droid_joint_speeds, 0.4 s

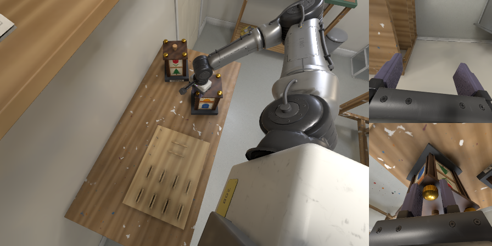R joints 42 86 -77 118 69 -61 144, 319 -461 218, 0 0 -100, 96 -28 0, 34. L joints 78 101 -105 122 77 -66 23, 279 518 287, 0 0 -100, 0 100 0, 94. Torso joints 619. Base. Head -62 68. Camera 186 -50 862, 17 -33 -93, -89 -46 0

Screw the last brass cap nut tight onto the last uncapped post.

[-0.04, 0.00, 0.03, 0.00, -0.01, 0.00, -2.08, 0.66, 0.00, 0.00, 0.00, 0.00, 0.00, 0.00, 0.00, 0.00, 0.000, 0.000, 0.000, 0.000, 0.00, 0.00]
